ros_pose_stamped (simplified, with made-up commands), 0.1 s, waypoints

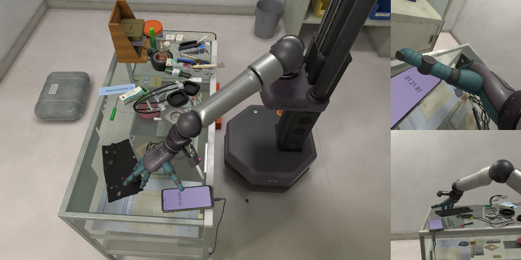R 533 551 766, 3 9 -100, 89 45 7, 96, tips 123 8 35, 21 106 124, 4 153 102, -13 102 122, -35 111 98. Camera 385 966 1631, 3 -58 -81, -100 -6 0
pose: {position: {x: 0.5329, y: 0.5510, z: 0.7664}, orientation: {x: -0.525, y: -0.850, z: -0.046, w: 0.011}}
gripper: {position: 0.0960}
thumb: {thumb_x: 0.1232, thumb_y: 0.0077, thumb_z: 0.0353}
index: {index_x: 0.0209, index_y: 0.1058, index_z: 0.1242}
middle: {middle_x: 0.0042, middle_y: 0.1532, middle_z: 0.1019}
ring: {ring_x: -0.0126, ring_y: 0.1017, ring_z: 0.1217}
little: {little_x: -0.0349, little_y: 0.1109, little_z: 0.0977}

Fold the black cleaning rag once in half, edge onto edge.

pose: {position: {x: 0.5330, y: 0.5491, z: 0.7545}, orientation: {x: -0.523, y: -0.851, z: -0.046, w: 0.011}}
thumb: {thumb_x: 0.1235, thumb_y: 0.0075, thumb_z: 0.0356}
index: {index_x: 0.0215, index_y: 0.1058, index_z: 0.1242}
middle: {middle_x: 0.0042, middle_y: 0.1525, middle_z: 0.1034}
ring: {ring_x: -0.0125, ring_y: 0.1012, ring_z: 0.1219}
little: {little_x: -0.0351, little_y: 0.1108, little_z: 0.0979}
